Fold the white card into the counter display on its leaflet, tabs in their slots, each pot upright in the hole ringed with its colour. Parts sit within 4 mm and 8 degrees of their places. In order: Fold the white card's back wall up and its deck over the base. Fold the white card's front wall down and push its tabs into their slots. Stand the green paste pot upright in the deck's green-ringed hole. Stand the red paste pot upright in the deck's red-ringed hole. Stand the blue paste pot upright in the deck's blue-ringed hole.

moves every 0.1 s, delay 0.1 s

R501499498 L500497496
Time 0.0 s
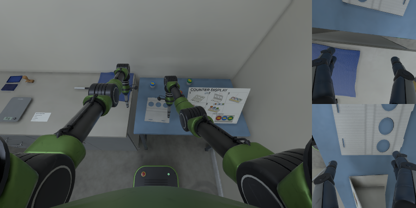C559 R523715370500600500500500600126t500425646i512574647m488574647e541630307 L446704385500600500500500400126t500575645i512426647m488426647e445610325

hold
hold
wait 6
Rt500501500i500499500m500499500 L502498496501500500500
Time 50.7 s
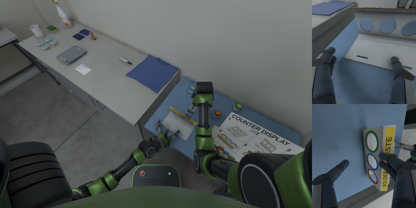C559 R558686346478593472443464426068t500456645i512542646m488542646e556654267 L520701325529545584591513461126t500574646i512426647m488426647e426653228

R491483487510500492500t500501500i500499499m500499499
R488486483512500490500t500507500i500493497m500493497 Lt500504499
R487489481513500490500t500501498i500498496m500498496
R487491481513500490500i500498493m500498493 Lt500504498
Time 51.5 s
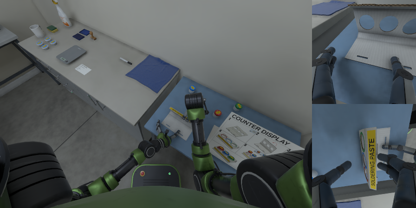C559 R551677337497600497439496421055t500465638i512537642m488537641e555656247 L520701325529545584591513462126t500574646i512426647m488426647e426653229

Rt500504498i500496498m500496498
Rt500496500i500504500m500503500 Lt500505498
Rt500493501i500504498m500504498
hold
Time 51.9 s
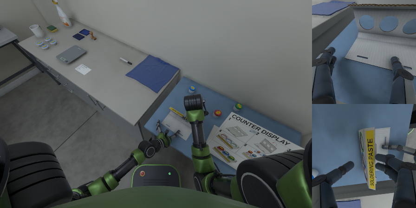C559 R551677336498600498439497421049t500468636i512534640m488534640e555656246 L520701325529545584591513462126t500575646i512426647m488426647e426653228

Lt500505497
hold
hold
L499511499
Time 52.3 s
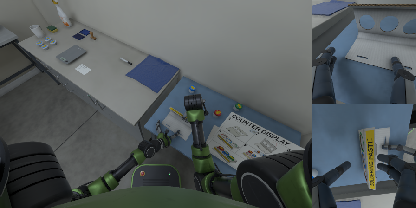C559 R551677336498600498439497421058t500462637i512537638m488537638e555656246 L520701325529545584591513462126t500575645i512426647m488426647e426653228

hold
R501501501
hold
Lt500505498
R502500500
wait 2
R498500495505500495500
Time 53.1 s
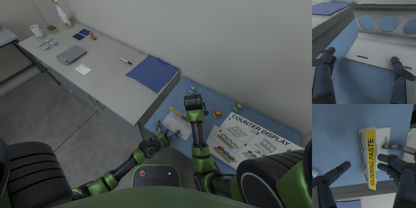C559 R551677337498600498439497421058t500461637i512537638m488537638e555656247 L520702325529545585591513462126t500575645i512426647m488426647e426653228

R495500491510500491500
R493504489514500488500
R494509491514500489500
R501515499511499492500
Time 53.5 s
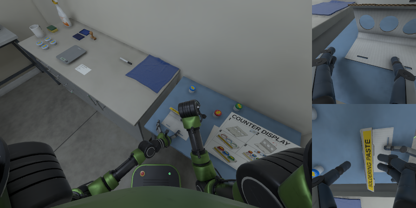C559 R549678334508599509439512421058t500461637i512537638m488537638e557656240 L520702325529545584591513462126t500575645i512426647m488426647e426653228

R509518509507499495500
R517514520503500498500
R521509526500500501500 Lt500506498
R522506529
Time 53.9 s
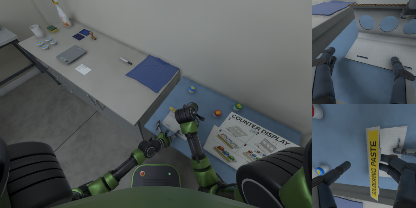C559 R552683338514598517441522422058t500461637i512537638m488537638e558655235 L520702325529545585592513462126t500575645i512426647m488426647e426653229

R523507529
R523509528500500500500
R523511528
R522514527
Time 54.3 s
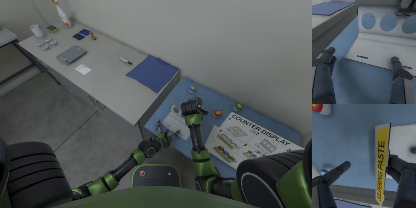C559 R560686348513598516441520422059t500461637i512538638m488538638e556656242 L520701325529545585591513462126t500575646i512426647m488426647e426653228

R521517525
R518517521
R515516518
R510511511i500499500m500499500
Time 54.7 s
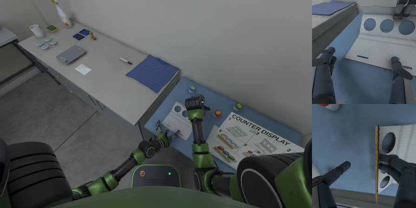C559 R566691357513598516441520422059t500461637i512538638m488538638e555656249 L520701325529545585591513462126t500575646i512426647m488426647e426653228

R504505504
R497496494500500500500m500498500
R490489486i500498500 Lt500505497
R484483478499500501500
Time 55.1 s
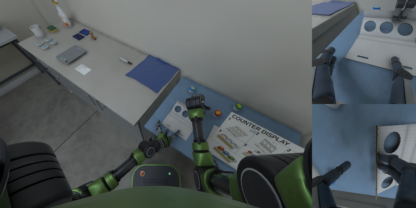C559 R567692357513598516441520422059t500461637i512538638m488538638e555656250 L520701325529545585591513462126t500575646i512426647m488426647e426653228

R481480474498500502500m500499500
R482477474495500504500i500501500
R485474479493500505500i500501500m500501500
R492473489489500508500m500501500
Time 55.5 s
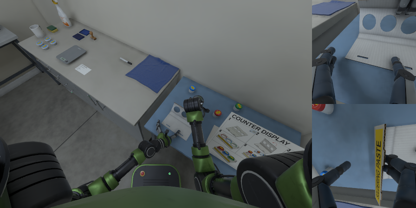C559 R560685349510599513440516422058t500461637i512537638m488537638e555656246 L520702325529545585592513462126t500575645i512426647m488426647e426653229

R500475499485500511500
R509483512483500513500
R517493521482500513500i500499500
R521502527483500513500
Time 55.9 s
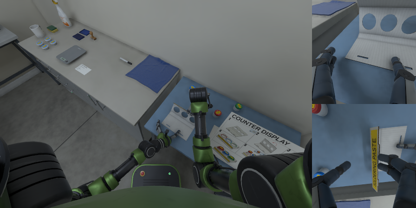C559 R561677350496600493439492421059t500461637i512538638m488538638e555655261 L520702325529545585592513462126t500576645i512426647m488426647e426653229

R523508528483500513500 Lt500504498
R520516523486500511500
R516523517490500508500
R510526510494500505500 Lt500504499
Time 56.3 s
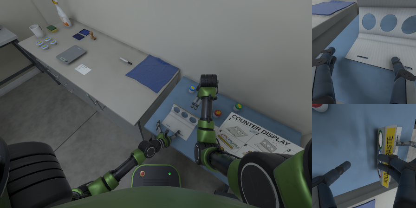C559 R567681357483596477442471424059t500461637i512537638m488538638e558651274 L520702325529545584592513462126t500576645i512426647m488426647e426653228

R506525506497501503500
R503517502
hold
R501502500500500500500
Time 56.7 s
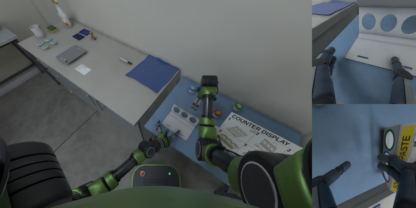C559 R568689359479594472443466426059t500461637i512537638m488538638e559650278 L520701325529545584591513462126t500575646i512426647m488426647e426653228

hold
hold
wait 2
R495504492500500501500 L499512499
R489508484499500502500 L499513499t500504497
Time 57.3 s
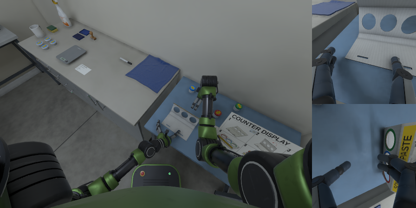C559 R568689359480594472443466426059t500461637i512537638m488538638e559650278 L520701325529545584591513462126t500575646i512426647m488426647e426653228

R483509475 L499514499
R481506471498500502500
R479501469497500502500
R477497469496500503500
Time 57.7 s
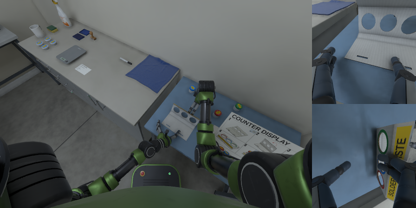C559 R562691351478593471443463426059t500461637i512537638m488538638e558652272 L520702325530545584592512462126t500575645i512426647m488426647e426653229

R477500469493500506500
R477506469489500509500
R478513470486500511500
R481517473485500511500 Lt500505499
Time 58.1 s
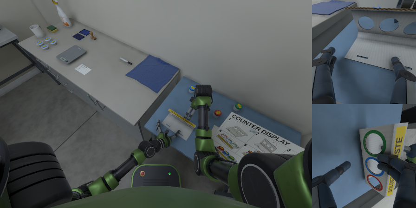C559 R553693339470587461447450431058t500461637i512537638m488537638e556654265 L520702325529545584592512462126t500575645i512426647m488426647e426653229

R485516478486500511500i500501500
R488514483488500509500
R490508485495500504500
R490504485503500498500
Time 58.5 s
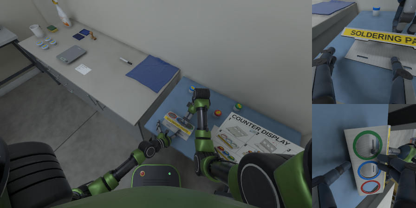C559 R548697332461577449453436439058t500461637i512537638m488537638e556654265 L520702325530545584592512462126t500575646i512426647m488426647e426653229

R490501485509500493500
R490501485512500492500t500502500
R493502489509500494500t500504500i500501500 Lt500505497
R496502492t500506500 L498513500
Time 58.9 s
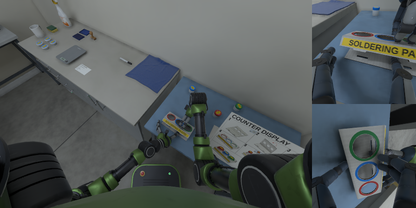C559 R544697328468585459448448432064t500456637i512537638m488537638e555656254 L520702325530545584591512461126t500574646i512426647m488426647e426653228

Rt500508500 Lt500506497
Rt500509500 Lt500506497
Rt500510500
Rt500511499
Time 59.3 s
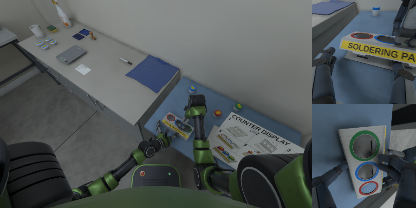C559 R544697327469586460447449432064t500457637i512538638m488537638e555656253 L520702325530545584591512461126t500575645i512426647m488426647e426653228

Rt500511499
Rt500511499
Rt500512499
hold
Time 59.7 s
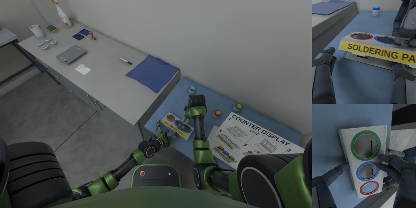C559 R544697327469586460448449432062t500459637i512538638m488537638e555656253 L520702325530545584591512461126t500575645i512426647m488426647e426653228

Rt500512499
hold
Rt500512499
hold
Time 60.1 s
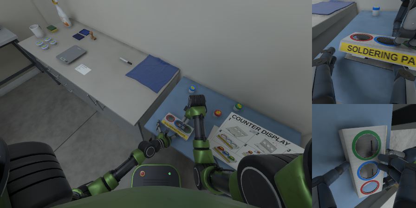C559 R544698327469586460448449432060t500460637i512538638m488537638e555656253 L520702325530545584591512461126t500575645i512426647m488426647e426653228

hold
hold
Rt500510498 Lt500503499
R500500498 L498511501
R501500500t500509498 L500505501t500502500
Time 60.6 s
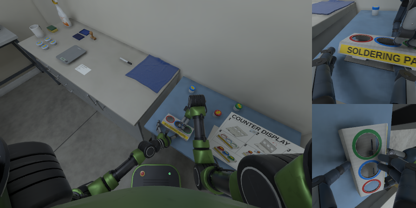C559 R544698327469586460448449432058t500462637i512538638m488537638e555656253 L520702325530545584591512461126t500577644i512426647m488426647e426653228

R502500501499499501500 L502499501
R503500502 L502495501t500501500
R503499502t500506498i500499500 L498493499
R502499501500500500500t500504499 L490494491t500498501
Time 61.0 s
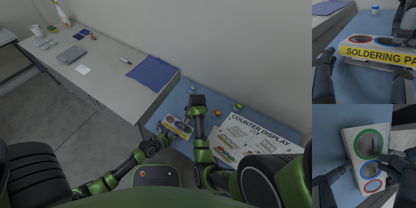C559 R544698328468585459448448432055t500466636i512540638m488538638e554656254 L520701324529546584591515461126t500579644i512426647m488426647e426653228

Rt500501500i500496500 L483496483501500502500t500497501
Rt500499500 L480499478t500497501
R499500498502500498500t500498500i500495499m500499500 L482499479
R498502498507500495500t500497500 L488500484t500499500
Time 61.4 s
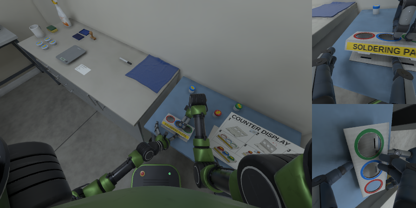C559 R545697328468585458448448432054t500467636i512540638m488538638e554656254 L515699319527547584590518461126t500576645i512426647m488426647e419650224

R498504497512500491500t500497500i500495499 L493500490
R498505496515500489500t500497501i500496500
R498506496515500489500t500497501
R498505497513500491500
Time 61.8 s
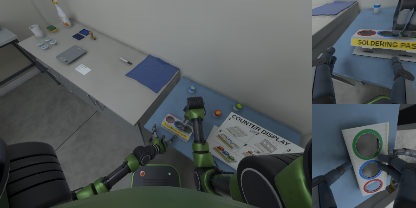C559 R545699328476592468445460427056t500464636i512537637m488537638e554656248 L513699316527546584590518461126t500575645i512426647m488426647e417649222

R499504498510500493500m500501500
Rt500499500
hold
Ri500499501
